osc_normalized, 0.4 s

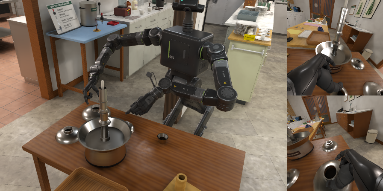R 532 -278 85, 12 70 -70, 99 -17 0, 49, tips 15 3 125, 15 91 125, 7 44 74, -10 40 66, -21 39 59. L 530 40 173, 30 -68 -67, -91 -41 0, 38, tips 15 -11 124, 15 -83 126, 6 -44 74, -10 -40 66, -21 -39 59. Base. Camera 1257 768 856, -65 -57 -50, -68 73 5

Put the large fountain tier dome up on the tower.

[0.000, 0.000, 0.000, 0.000, 0.000, 0.000, -0.03, 0.000, 0.000, 0.000, 0.000, 0.000, 0.000, 0.000, 0.000, 0.000, 0.000, 0.000, 0.000, 0.000, 0.000, 0.000, -0.154, -0.144, -0.447, 0.064, 0.027, -0.079, 0.21, 0.000, 0.000, 0.000, 0.000, 0.000, 0.000, 0.000, 0.000, 0.000, 0.000, 0.000, 0.000, 0.000, 0.000, 0.000, 0.000, 0.000, 0.000]
